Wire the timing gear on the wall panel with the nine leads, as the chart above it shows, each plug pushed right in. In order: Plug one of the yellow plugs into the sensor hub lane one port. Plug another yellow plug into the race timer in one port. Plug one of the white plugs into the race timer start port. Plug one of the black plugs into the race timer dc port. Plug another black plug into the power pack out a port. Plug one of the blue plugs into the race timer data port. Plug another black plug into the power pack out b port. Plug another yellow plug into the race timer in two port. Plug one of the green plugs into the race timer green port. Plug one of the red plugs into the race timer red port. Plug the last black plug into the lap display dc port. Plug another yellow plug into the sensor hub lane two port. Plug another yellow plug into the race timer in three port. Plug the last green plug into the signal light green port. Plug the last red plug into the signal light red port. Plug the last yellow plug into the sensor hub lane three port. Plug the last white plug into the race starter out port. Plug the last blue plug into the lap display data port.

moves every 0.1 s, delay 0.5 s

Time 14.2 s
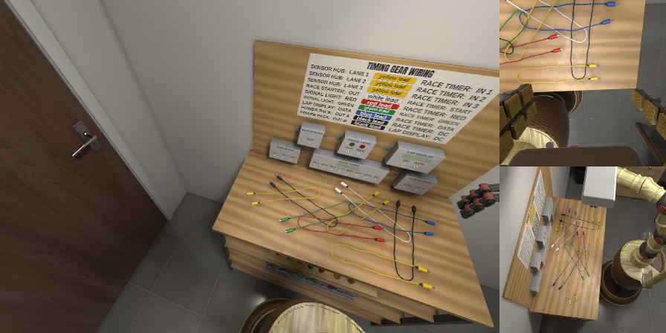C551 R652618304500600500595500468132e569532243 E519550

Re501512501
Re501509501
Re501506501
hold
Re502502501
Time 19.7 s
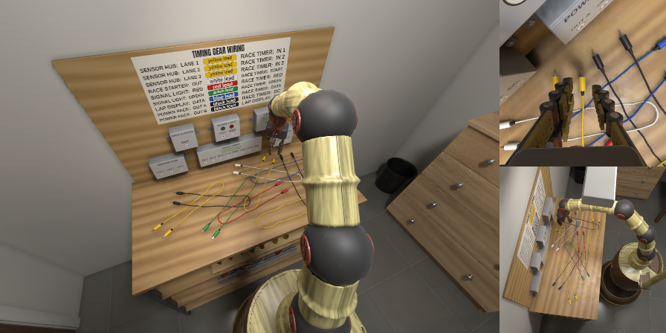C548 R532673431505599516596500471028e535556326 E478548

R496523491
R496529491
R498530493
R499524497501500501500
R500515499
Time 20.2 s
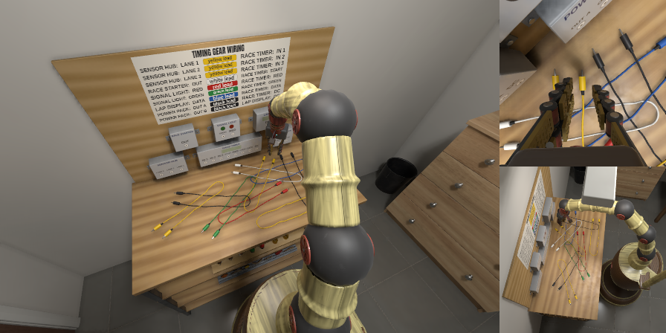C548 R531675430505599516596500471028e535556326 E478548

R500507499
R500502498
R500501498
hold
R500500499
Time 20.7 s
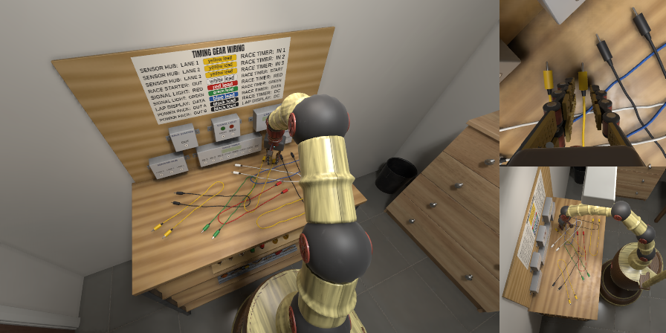C548 R530689427505598517596500471022e534560329 E478548

R500500499500500500478
hold
hold
hold
hold
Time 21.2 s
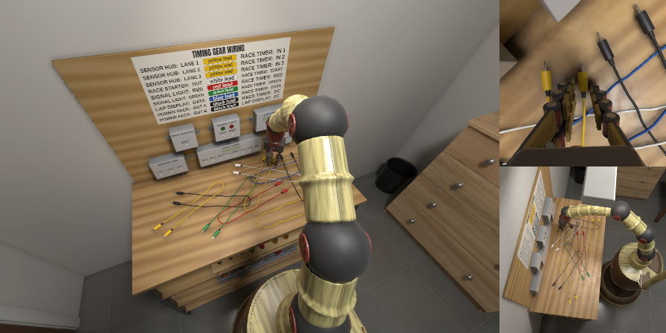C548 R530690428504598517596501471022e534561330 E478548

hold
hold
hold
hold
hold
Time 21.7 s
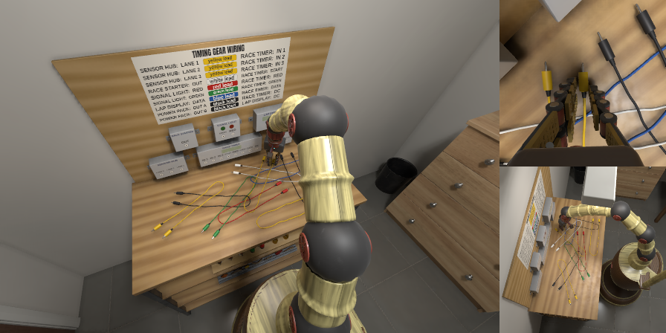C548 R530691428504598517596501471014e534561331 E478548

hold
hold
R500493499
R499485498500499499500
R494473496
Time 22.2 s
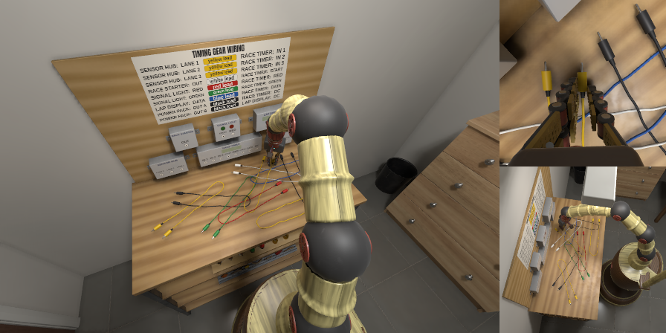C548 R530691428504598517596501471012e534561330 E478548

R487466492500498500500
R475465486500494500500
R463469480499491500500
R455474477499489500500
R452479475500489500500
R451484474500489501500
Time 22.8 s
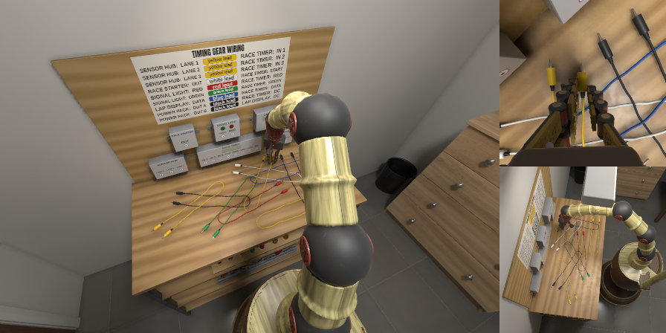C548 R528684426505598517596500472012e534558327 E478548

R451488474499489501500
R451490475499489501500
R450491475499489501500
R449492475500489501500
R449494475500490501500
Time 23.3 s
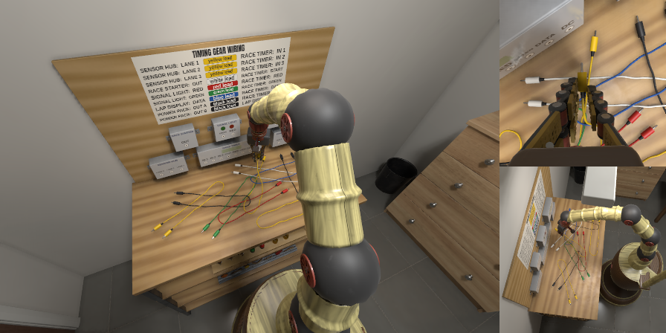C548 R508670416503598518599499489012e528550315 E478548

R449496476499490501500
R449497477499490501500
R449498478500490501500
R449499478500490501500
R448501479500490501500
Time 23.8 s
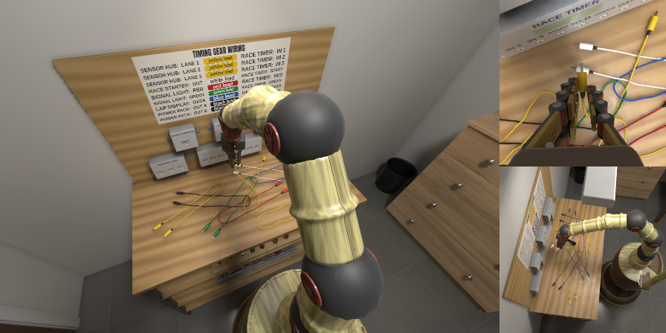C548 R481666403499598518600500509012e521546307 E478548

R447503482499491501500
R448508485499492501500
R450512490500493501500
R459517498
R470519506500498501500
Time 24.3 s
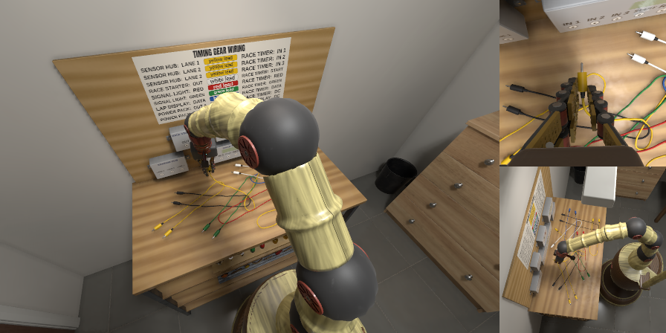C548 R454665391496598517596499527012e512547303 E478548

R484517510
R493512509
R499505505
hold
hold
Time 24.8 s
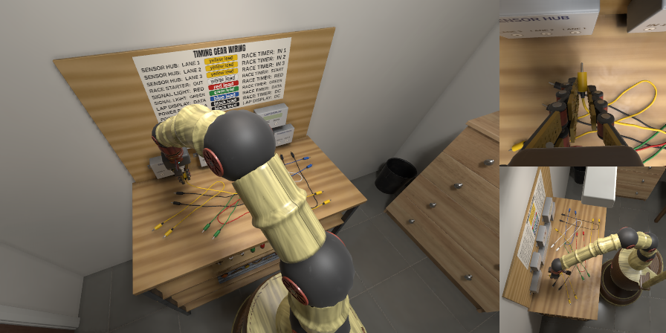C548 R429672386495599516593499538012e498553306 E478548

hold
hold
R502499500
hold
hold
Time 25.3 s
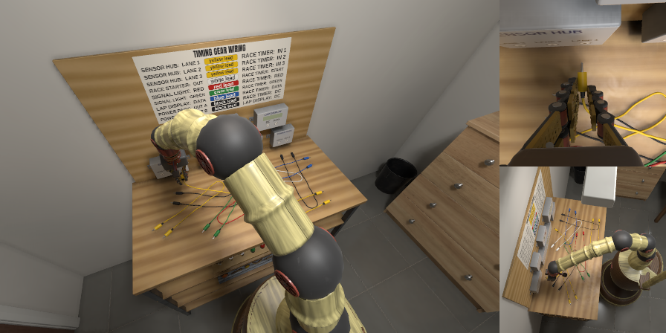C548 R425677389493598516592500538012e494558310 E478548

hold
R501498501
R501498503501500501500
R500498505
R500498505501500501500
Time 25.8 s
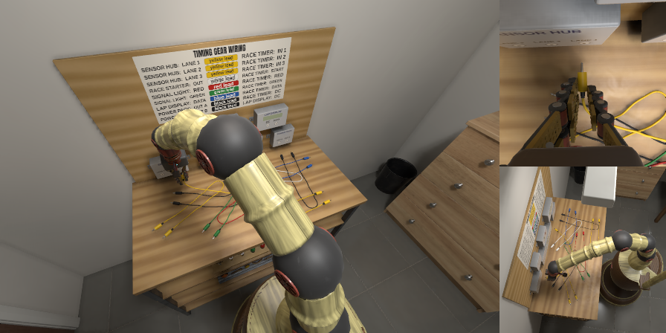C548 R426677389494599516592500538012e494558311 E478548

R500498505
R501498505502499501500
R501497506
R500497505
R499498505
R499499505
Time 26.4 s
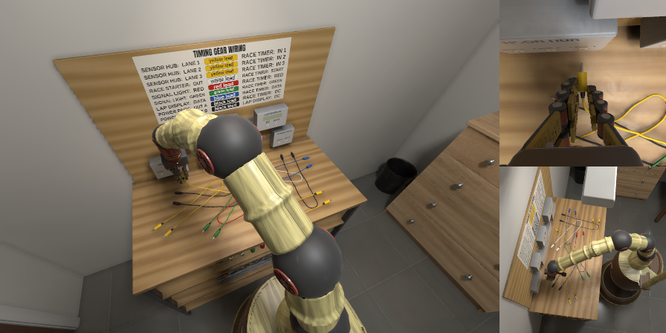C548 R425678391493598517592500538012e494559311 E478548

R500498505
R499498504
R499498504501500500500
R499498504
R499497504501500501500
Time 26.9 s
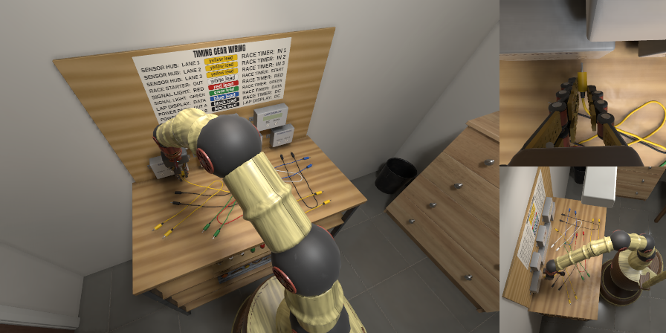C548 R425677394492598518592500539012e493559313 E478548

hold
hold
hold
R499497502
R499497504502500501500
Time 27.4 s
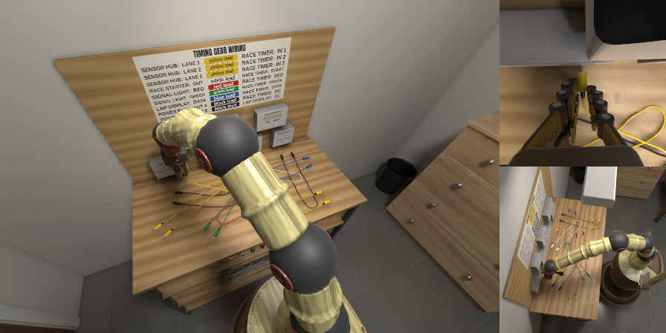C548 R424678396493598519592500539012e492561314 E478548

R498497506503500501500
R498496506
R497495507502500502500
R497495508
R497495509
R497495508503500501500
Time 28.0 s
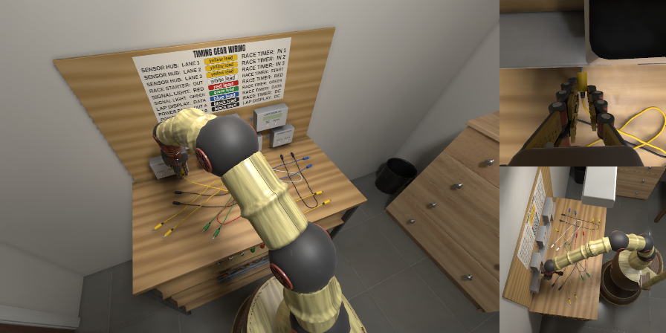C548 R423678397492598519592500539012e492561315 E478548

hold
hold
R499496502501500501500
R500497500500500501516
R501498499
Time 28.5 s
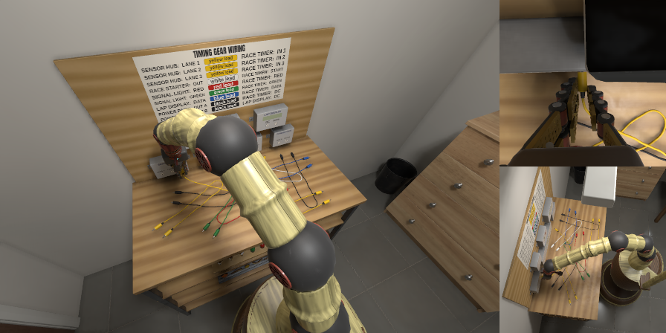C548 R423678399491598519592500539012e491562316 E478548

hold
R501498499501500500500
hold
R501498499
hold
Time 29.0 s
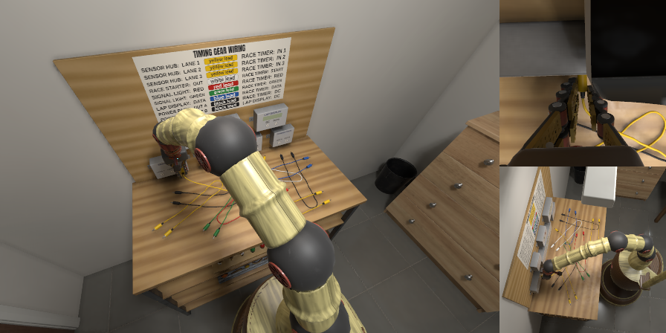C548 R423678399492598519592500539012e491562316 E478548

hold
hold
hold
R503493496
R506487493
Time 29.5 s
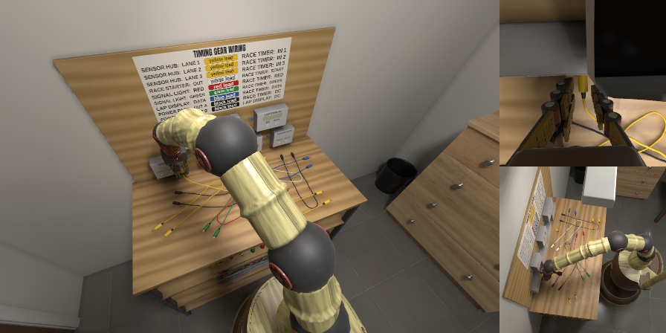C548 R423678398492598520592500539028e492562315 E478548

R514481492
R524480493500501500500
R537483499499503500500
R546486507499506500500
R551490513499508500500
R552493516499509499500
